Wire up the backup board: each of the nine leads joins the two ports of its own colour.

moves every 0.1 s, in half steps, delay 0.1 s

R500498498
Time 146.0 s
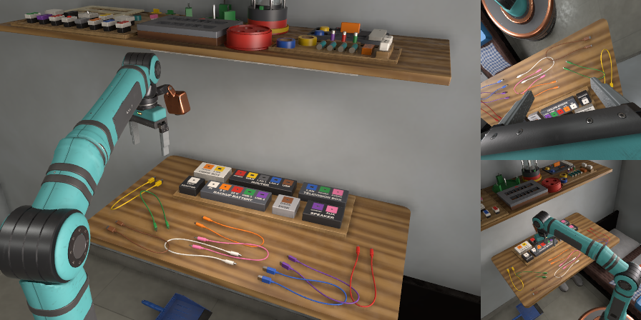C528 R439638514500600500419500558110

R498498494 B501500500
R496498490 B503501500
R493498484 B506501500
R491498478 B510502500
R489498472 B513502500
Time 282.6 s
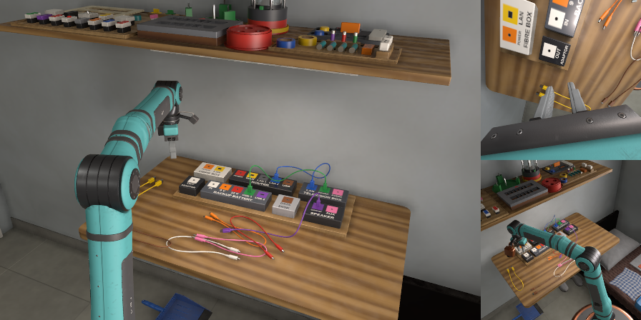C528 R441677576501600500523500403027

R397546528508406490500
R413552523513420484500
R435550516515440483500
R458542509516462485500
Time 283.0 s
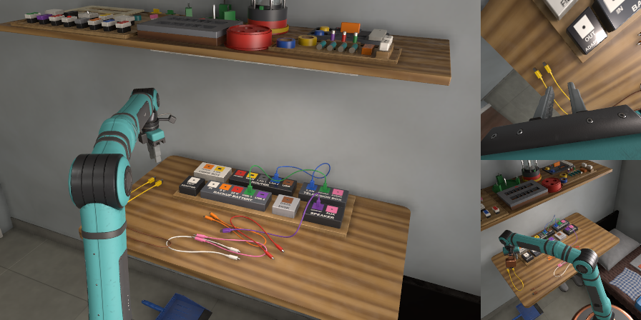C528 R425685581507600506569500427027

R474536507516476487500
R484538505518484487500
R486554508520484485500
R488580514523482483500
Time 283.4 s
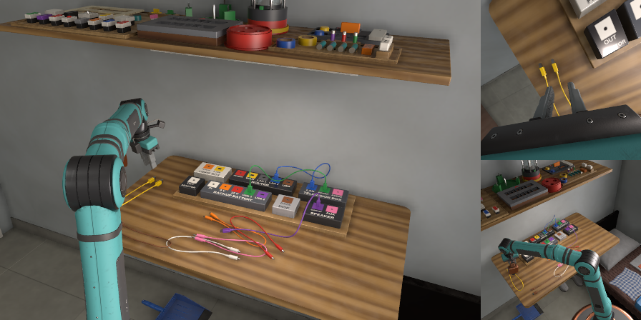C528 R420692583513598517579500439027

R493594520522484485500
R501588520
R502560514508494496500
R504532506
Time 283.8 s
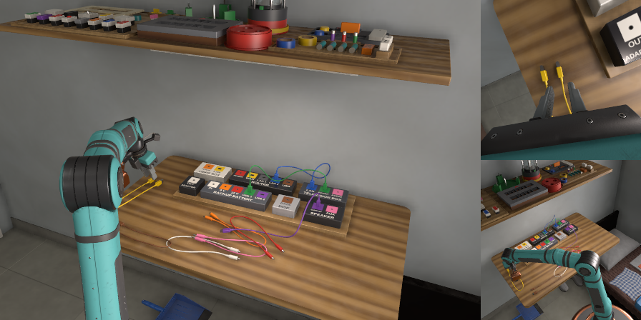C528 R419708587519594528584500446027

hold
hold
hold
hold
R508510510
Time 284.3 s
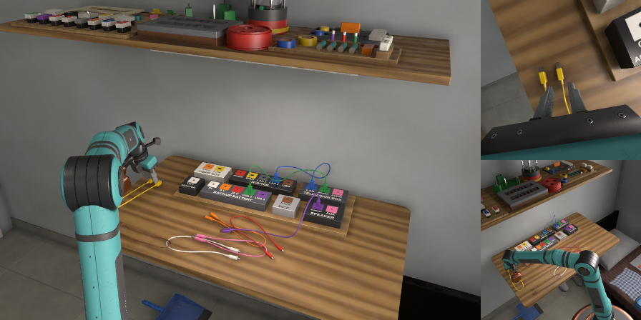C528 R419710587519594529584500446027

R517524517
R521538523
R517540517
R510528510
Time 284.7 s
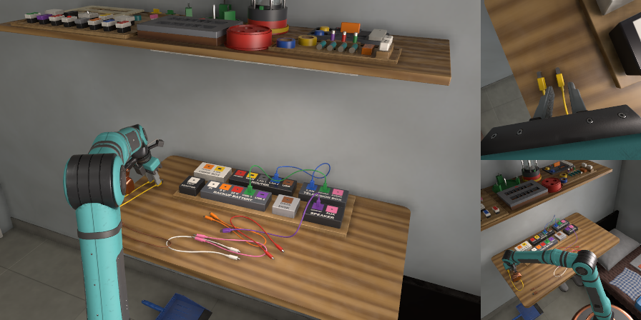C528 R422714590519594529584500446027

R504514504
hold
hold
R500498498500498500472
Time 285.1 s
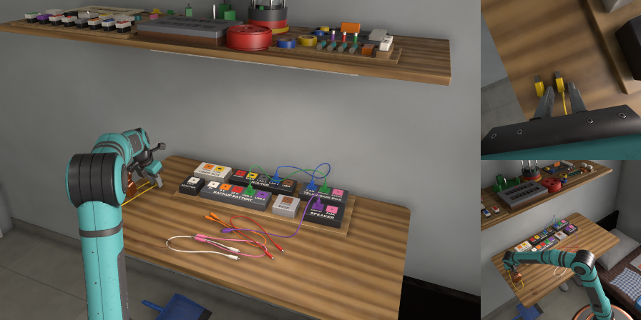C528 R422717591519594529584500446027

hold
hold
hold
R502488498
R502472498
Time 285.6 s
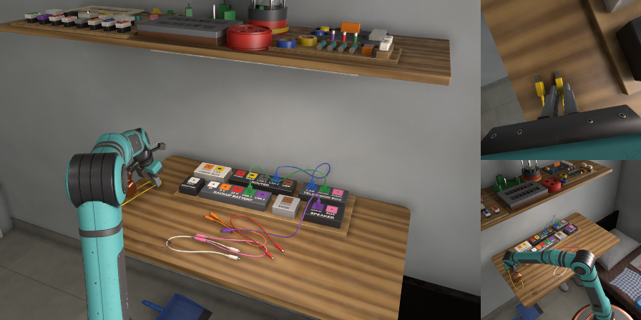C528 R422717591518594529585500447010

R502456498
R500450496
R500458498
R500474498
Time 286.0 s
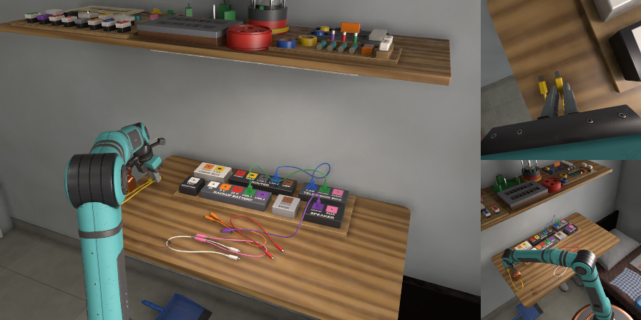C528 R423711591518594529585500447010

R500488498
hold
hold
R506480504494510506508
R514464514484524513500
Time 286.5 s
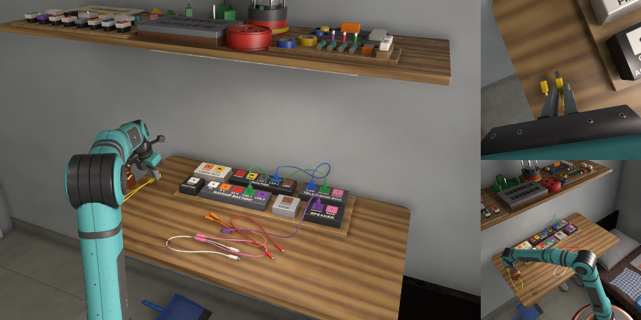C528 R422710591518594529585500447010

R529446529475546523500
R539442543467564529500
R550450554467580535500
R554460560471590539500
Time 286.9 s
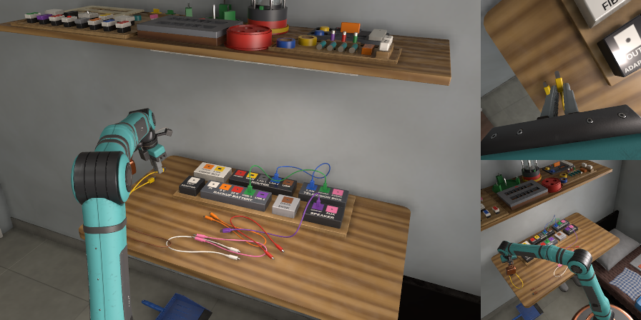C528 R427702596511599511568501427011

R558474564479594541500
R558484564485596541500
R560490564491596540500
R562496564497596542500
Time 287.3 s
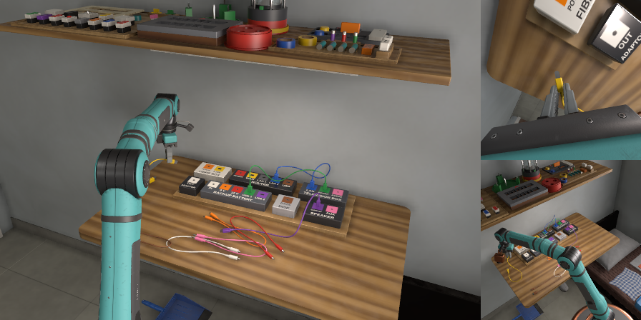C528 R436698607490599498521500402011

R564504556503588542500
R568512546507576542500
R565524522509552538500
R562532502511528534500
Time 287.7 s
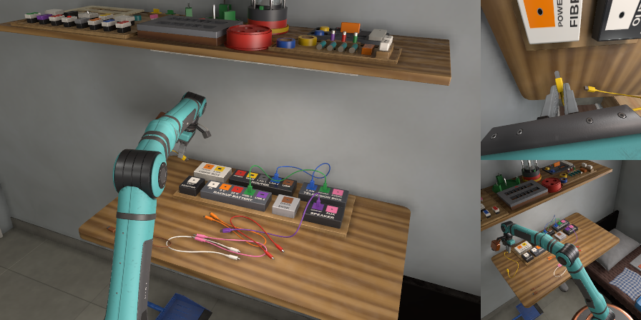C528 R447699616468594509472500404011

R548524488509510522500
R536512487
R526498489502500504500
R522492489
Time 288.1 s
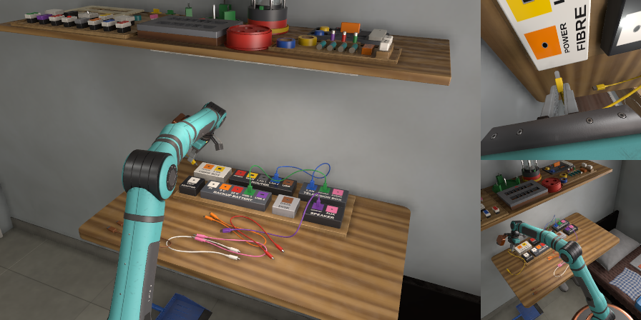C528 R454703616458589516465500406011

R522488489
R524486489
R528488487498500498508
R531490485
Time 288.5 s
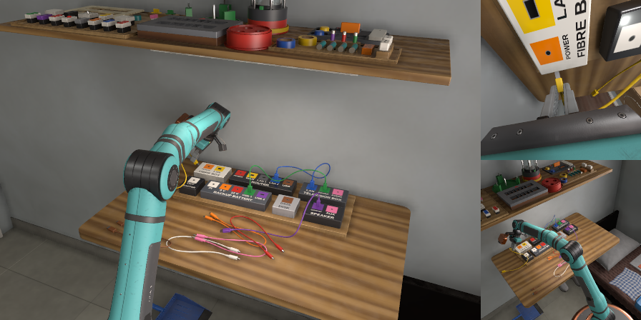C528 R457702614457589517465500406012

R518490489
R502486496
R492472500
R492460500
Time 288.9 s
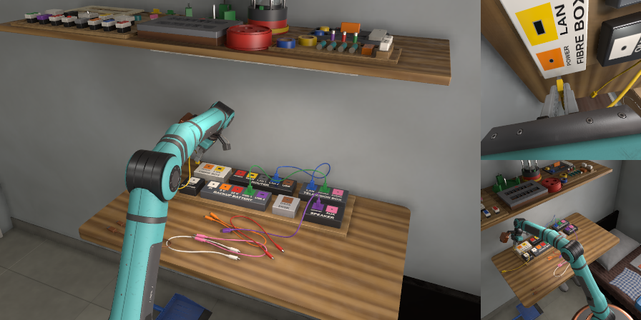C528 R460701613457589516465500406011

R496462498
R498476498
hold
hold
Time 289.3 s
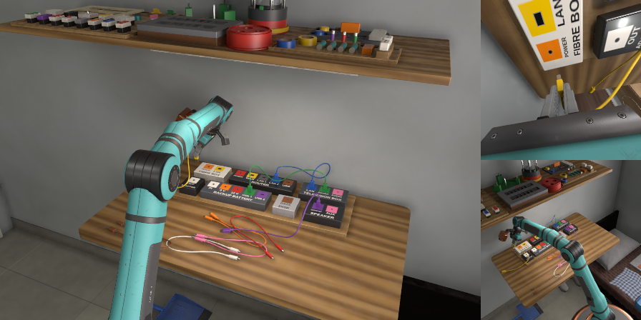C528 R460696613458589516465500406011

hold
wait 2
R522482491500500496490
R545468484498500492500
R585458471498500490500
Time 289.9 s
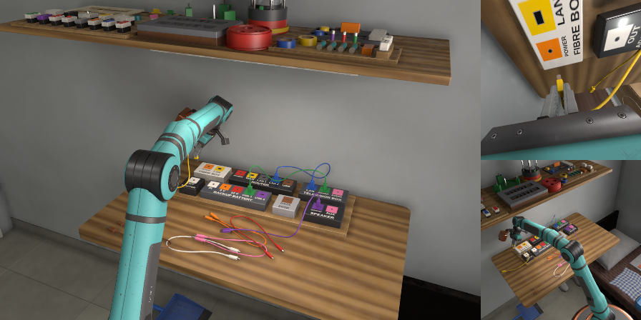C528 R460696614458589516465500406011

R617462462496500490500
R639476455
R648490453498500496500
R650500453
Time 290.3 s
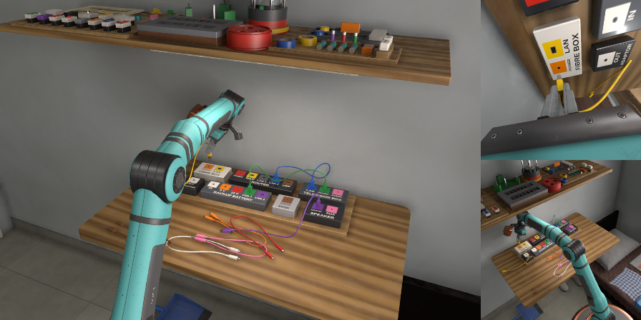C528 R476690608463592514465500406010

R650504453
R643512455
R629522460
R601530467
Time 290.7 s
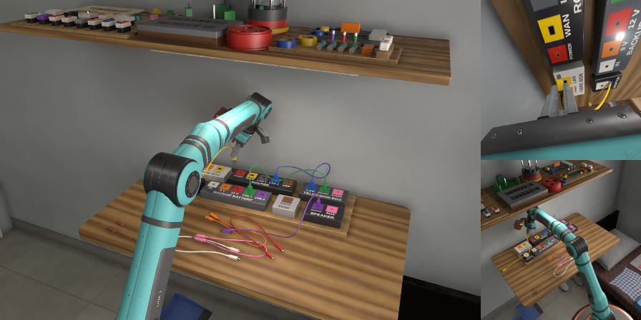C528 R501691601463592514465500406010

R573530475
R541522485
hold
hold
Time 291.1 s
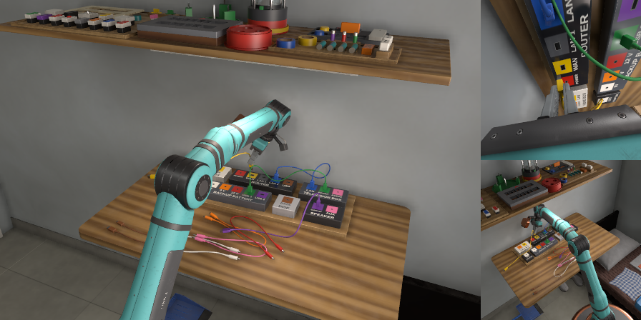C528 R515696597463592514465500406010

hold
hold
hold
hold
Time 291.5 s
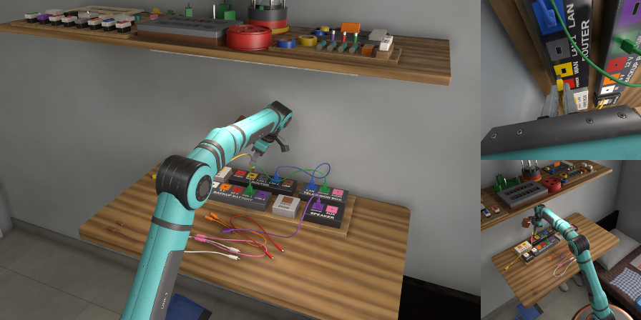C528 R516696596463592514465500406010

hold
R498504486502500502500
R497512478502500504500
R497518476
R497518484502500504500
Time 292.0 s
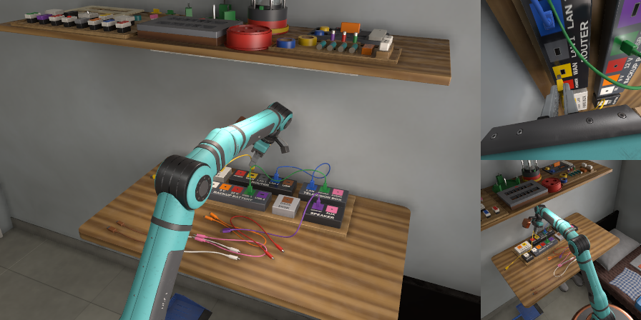C528 R515698595462591514465500406010

R496514492
R496506498
R498502498504500510500
R502504498507500520500
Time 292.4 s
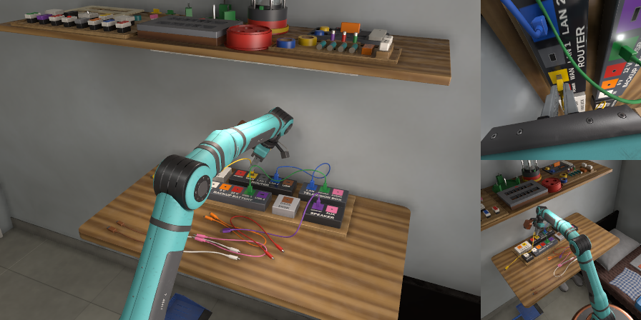C528 R515700593461591515465500406010

R504510498509500524500
R502520498507500520500
R498528498502500508500
R494534500
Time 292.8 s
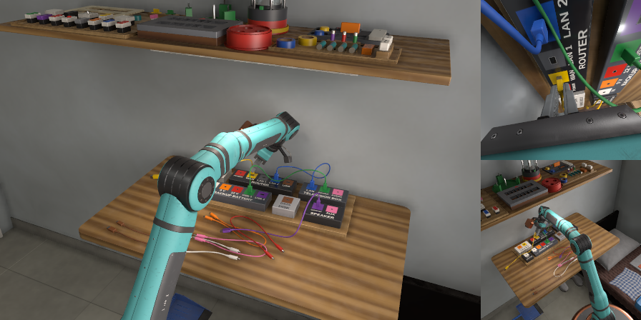C528 R516702593451585519465500406010

R494530500
R494522500498500498500
R496510500498500500500
R498500498498500502500
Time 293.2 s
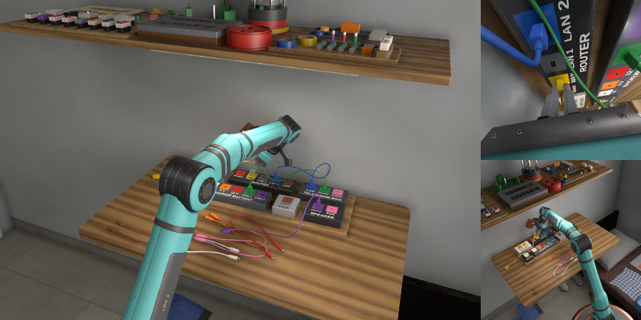C528 R516703593450585520464501407010

R498496498
R498496498
hold
hold
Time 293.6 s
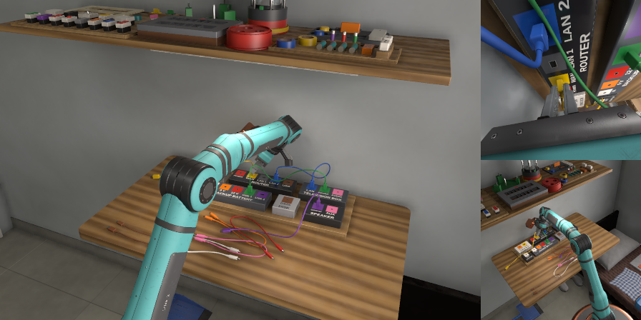C528 R516703593450584519464500407010

R498496498500500500510
R498496498500500500509
hold
hold
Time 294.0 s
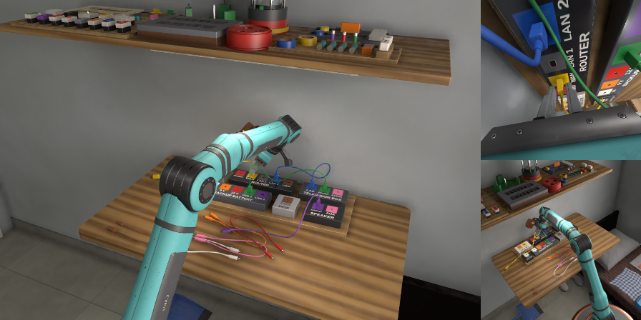C528 R516702593450584519464500407019

R504484496
R510464494
R520434489498500490500
R530408487491500472500
R522400485485510461507
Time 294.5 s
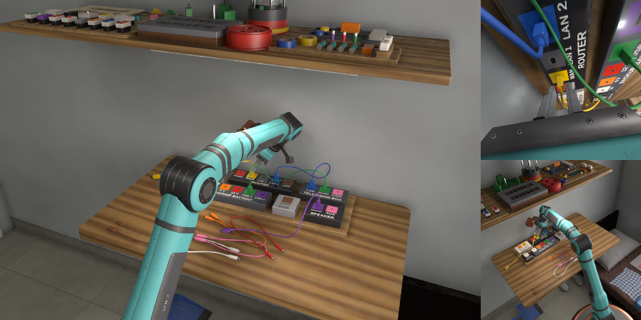C528 R518697592452586518464500407019

R498408490480528457500
R464434493481550465500
R432460500485570474500
R410478503487586484500
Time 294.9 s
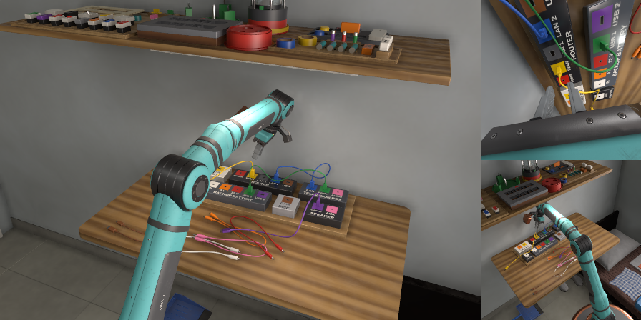C528 R517683591474596515449499414026

R392490508492598490500
R384494508492604492500
R378496510492606494500
R380496510490608496500
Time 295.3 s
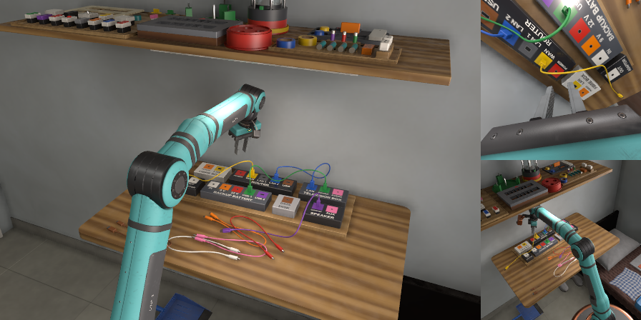C528 R502681592488598518415500447026

R380498512490608498500
R382498514490608500500
R382498516490608500500
R383496518490608502500
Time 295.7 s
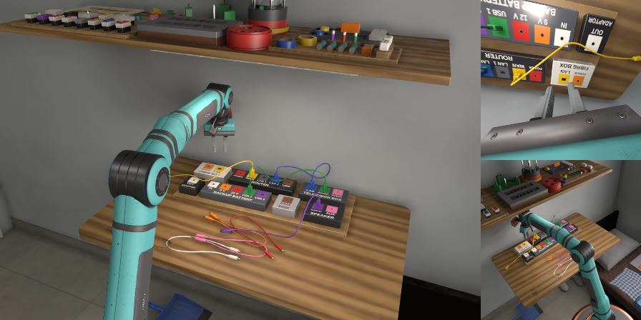C528 R480681595502599514401500513026

R383496518490608504500
R382496516490608506500
R382498514492608508500
R382502514492608510500
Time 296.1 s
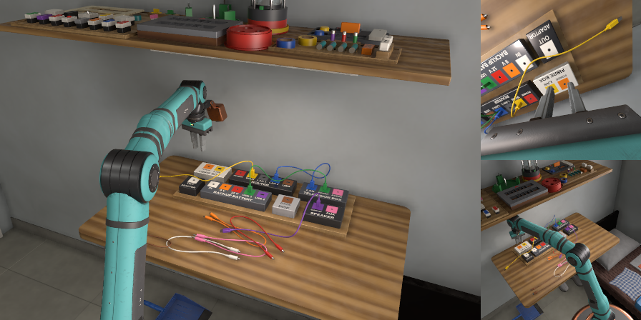C528 R463681598506600507422500562026

R382508514492608514500
R388516512493602518500
R400530509495590522500
R420536509497570522500
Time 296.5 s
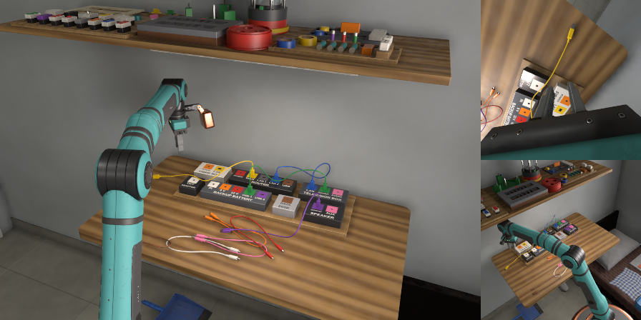C528 R441683601500600500479500598026

R446534504499548520500
R466534501501532518500
R476536501501520518500
R476552501503518520500
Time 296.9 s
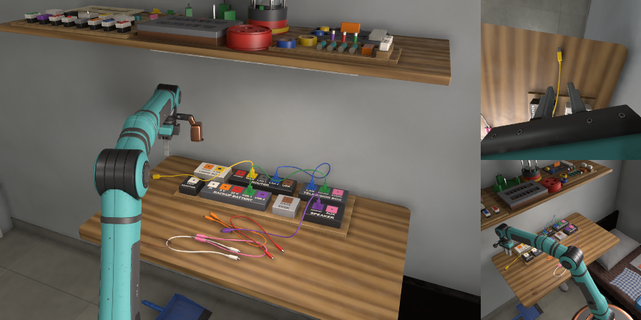C528 R432690602489599501507500600026

R470580503503518522500
R468594503503516520500
R472588501502512514500
R482562501
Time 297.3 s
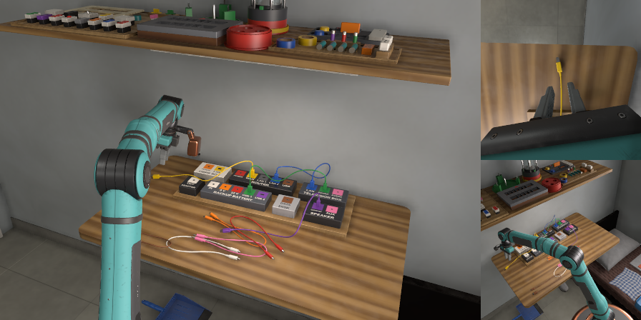C528 R428701603479598504516500599026

R492532498
hold
hold
hold
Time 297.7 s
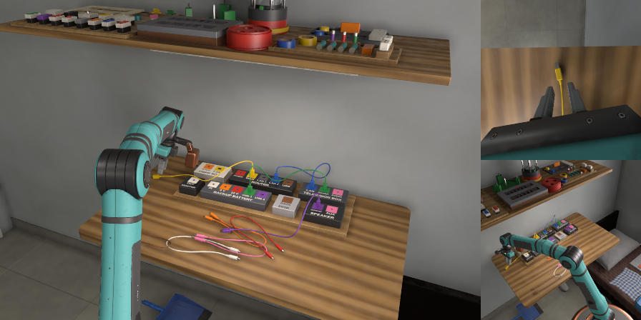C528 R426709604476597505519500598026

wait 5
R488508498500500504500
R478522501500498506500
R474536503502498506500
R480538503
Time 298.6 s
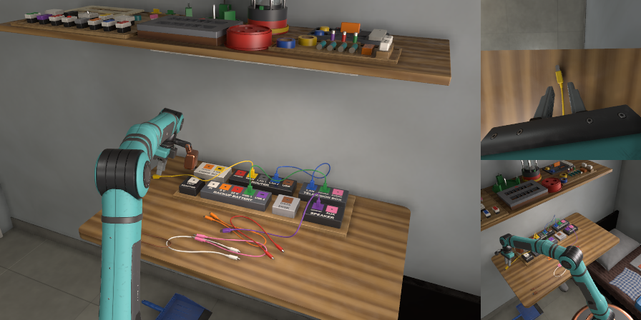C528 R423711604474596505518500598026

R488528500
R494516498
hold
hold
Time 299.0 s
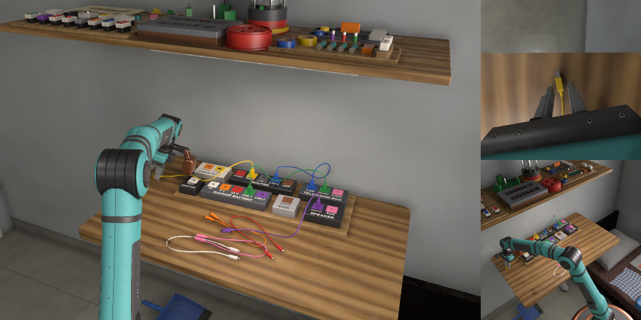C528 R421716604473596505518499598026

hold
R500496498500500500473
hold
hold
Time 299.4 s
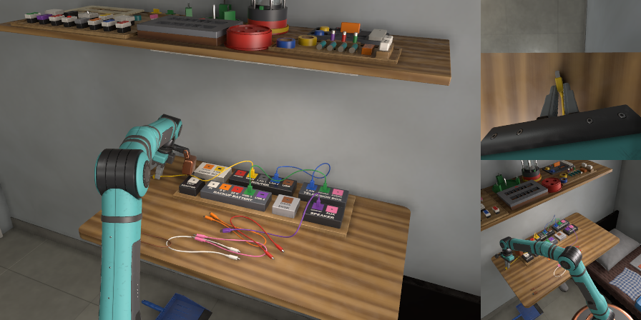C528 R421717604473596505518500598011

hold
R500488498
R500470498
R500456498
R500450496
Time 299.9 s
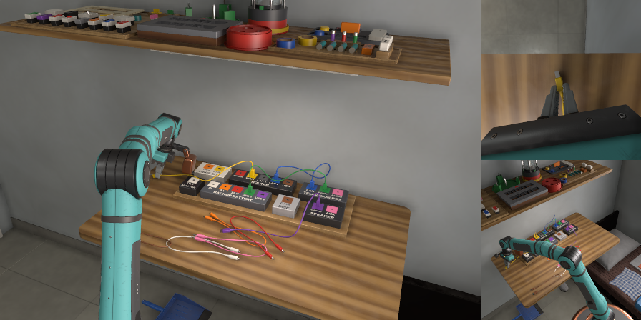C528 R421715604473596505518500598010

R500458496
hold
R500486498
hold
